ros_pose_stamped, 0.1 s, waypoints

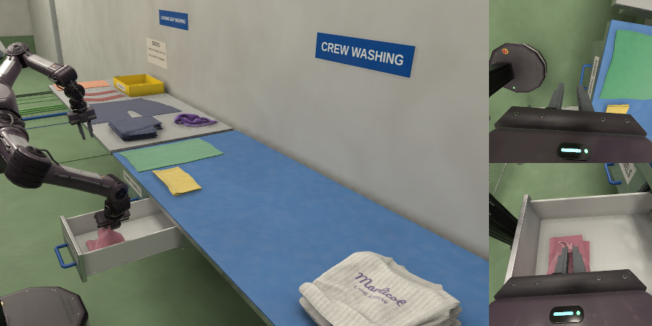R 335 -295 804, 0 69 -72, 100 1 1, 8. L 417 192 991, 14 0 -99, 99 -2 14, 25. Base. Camera -20 -1670 1629, 53 75 -39, 82 -57 2
right_pose: {position: {x: 0.3349, y: -0.2953, z: 0.8037}, orientation: {x: -0.653, y: -0.659, z: -0.265, w: 0.262}}
right_gripper: {position: 0.0080}
left_pose: {position: {x: 0.4168, y: 0.1917, z: 0.9914}, orientation: {x: 0.713, y: 0.697, z: 0.050, w: 0.050}}
left_gripper: {position: 0.0252}
base: {forward: 0.0000, left: 0.0000, turn_left: 0.000}

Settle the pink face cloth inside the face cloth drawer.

right_pose: {position: {x: 0.3377, y: -0.2791, z: 0.7955}, orientation: {x: -0.665, y: -0.665, z: -0.241, w: 0.237}}
right_gripper: {position: 0.0066}
left_pose: {position: {x: 0.4164, y: 0.1924, z: 0.9915}, orientation: {x: 0.715, y: 0.696, z: 0.048, w: 0.050}}
base: {forward: 0.0006, left: 0.0000, turn_left: 0.000}
